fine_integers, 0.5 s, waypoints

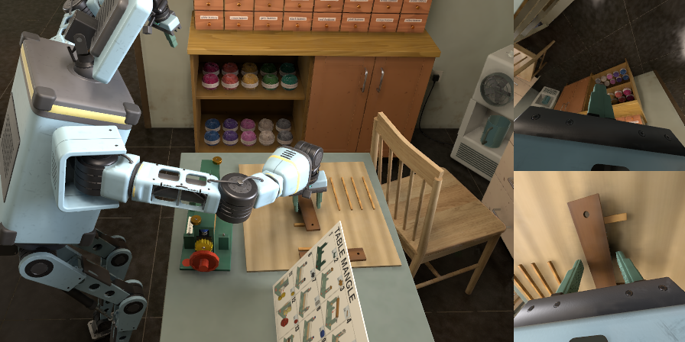R 650 -277 31, 10 -2 -100, -95 29 -10, 60. L 444 388 312, 32 15 -94, -43 90 0, 0. Base. Camera 5 -1207 1128, 34 68 -65, 91 -42 4
64972,-27707,3097,-18253,24760,-1187,6044,44428,38826,31154,-6091,27244,1085,0,0,0,0

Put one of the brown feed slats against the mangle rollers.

64946,-27666,3056,-18247,24721,-1178,3112,44517,38856,31217,-6090,27245,1085,0,3,8,1
